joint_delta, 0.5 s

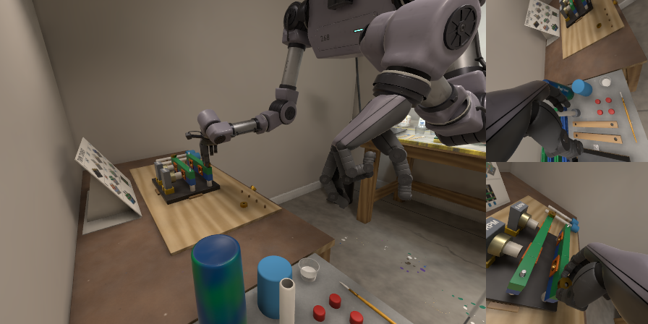R joints 7 3 81 -33 -98 104, 407 -399 141, 0 -1 -100, -28 -96 0, 20, tips 17 29 124, 22 63 125, 5 66 125, -12 43 55, -28 40 51. L joints 9 20 119 31 -103 -49, 450 343 298, 4 38 -93, -52 80 30, 65, tips 15 -7 125, 24 -86 125, 5 -87 125, -11 -40 66, -27 -37 60. Torso joints 796. Base. Camera 772 510 466, -49 -81 -32, -84 53 -5

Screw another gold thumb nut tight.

R498500502501496499510t500493500i501506500m500506500r500500501l500500501 L499500500500500500501t500500500i500500500m500499500r500500499l500500500 B500500500
